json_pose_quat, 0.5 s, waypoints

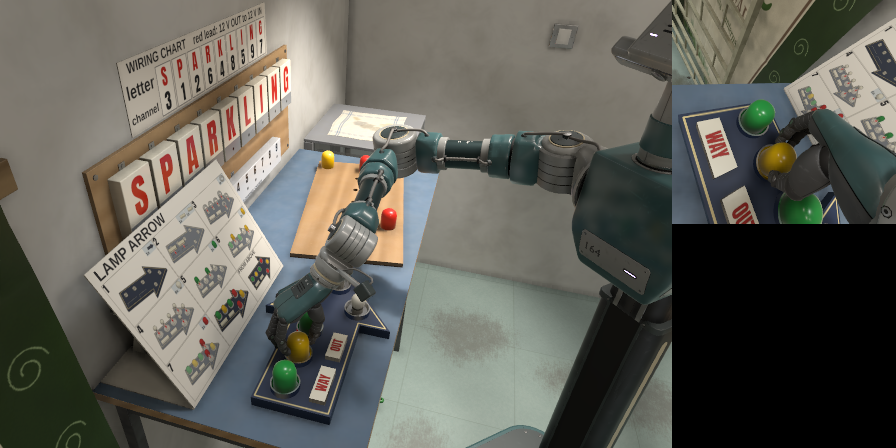R 608 -194 60, 1 1 -100, 100 -5 1, 33, tips 15 23 124, 25 71 125, 6 71 125, -10 43 56, -22 42 51. Base. Camera 840 417 758, -37 -75 -55, -90 43 3
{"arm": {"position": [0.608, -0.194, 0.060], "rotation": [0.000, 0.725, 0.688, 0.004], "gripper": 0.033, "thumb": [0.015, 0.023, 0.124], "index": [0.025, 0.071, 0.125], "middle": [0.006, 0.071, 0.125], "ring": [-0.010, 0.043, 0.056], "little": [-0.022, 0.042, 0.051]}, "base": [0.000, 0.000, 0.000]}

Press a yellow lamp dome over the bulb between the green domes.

{"arm": {"rotation": [0.000, 0.724, 0.689, 0.004], "gripper": 0.046, "thumb": [0.015, 0.015, 0.124], "index": [0.025, 0.078, 0.126], "middle": [0.006, 0.078, 0.126], "ring": [-0.010, 0.042, 0.057], "little": [-0.022, 0.041, 0.052]}, "base": [0.000, 0.000, -0.001]}
